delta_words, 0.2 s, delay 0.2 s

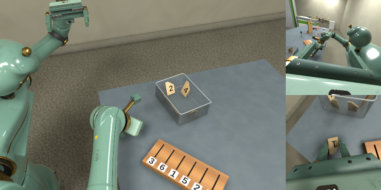R -27 678 542, 32 76 57, 86 1 -51, 35. L -248 428 754, 23 7 -97, -97 3 -23, 110. Camera 716, 0 71 71, 100 0 0

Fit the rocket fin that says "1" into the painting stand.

R left 3 up 14 near 4 tipnear 14 ccw 6 tipleft 7 close 11 L right 0
